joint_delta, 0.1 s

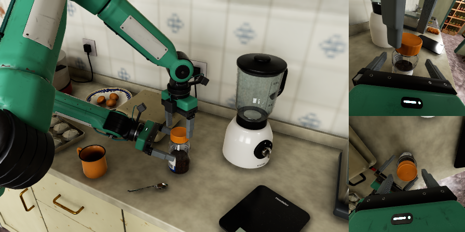R joints 127 -18 146 107 57 45 149, 552 -356 170, -1 -1 -100, -42 -91 1, 81. L joints 68 -4 -102 72 -148 0 -141, 547 -345 98, 15 -95 -27, -99 -15 0, 110. Torso joints 754. Camera -146 -614 689, 79 31 -54, 37 -93 0

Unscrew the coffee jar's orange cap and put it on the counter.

R485503503498514489490500 L499484496478502495502500
